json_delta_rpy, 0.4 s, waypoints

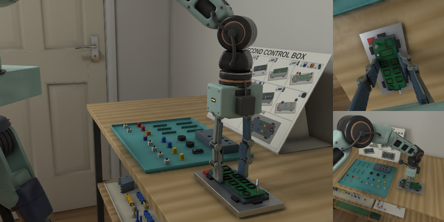R 644 40 45, 0 0 -100, 79 61 0, 48. Base. Camera 708 -655 338, -28 93 -24, 96 29 0

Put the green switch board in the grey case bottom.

{"arm": {"position": {"x": 0.0, "y": 0.0, "z": -0.1}, "rotation": {"roll": 0.1, "pitch": 0.1, "yaw": 0.0}, "grip": 0.46}, "base": {"forward": -0.2, "left": 0.1, "turn_left": 0.0}}
